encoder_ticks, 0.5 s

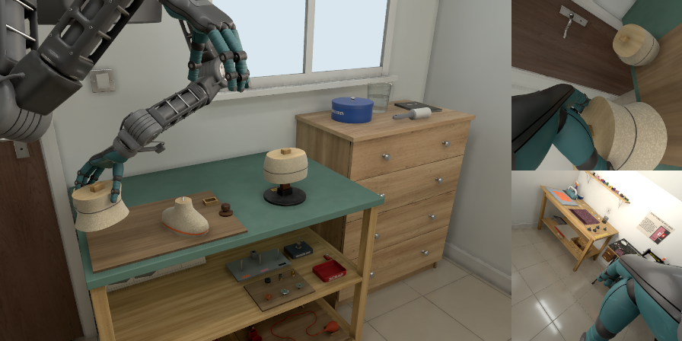R joints 14 26 -12 136 14 -109 40, 455 -233 553, 2 7 -100, 97 -25 0, 96, tips 15 -12 123, 21 106 124, 4 106 125, -13 107 122. L joints 18 13 -96 95 -119 61 62, 11 -123 206, -5 -49 -87, 100 -10 0, 95, tips 16 7 124, 21 -107 123, 4 -98 126, -13 -100 121. Torso joints 688. Base. Camera 782 -784 649, -39 84 -38, 91 42 -1
2208,2344,1913,3600,2205,810,2506,96,15,-12,123,21,106,124,4,106,125,-13,107,122,2252,2196,951,3126,695,2742,2757,95,16,7,124,21,-107,123,4,-98,126,-13,-100,121,688,0,0,2048

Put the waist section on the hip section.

2209,2343,1912,3599,2204,810,2506,96,15,-12,123,21,106,124,4,106,125,-13,107,122,2253,2198,951,3127,696,2742,2756,80,17,-29,126,20,-81,129,4,-95,126,-13,-98,122,688,48,64,2042
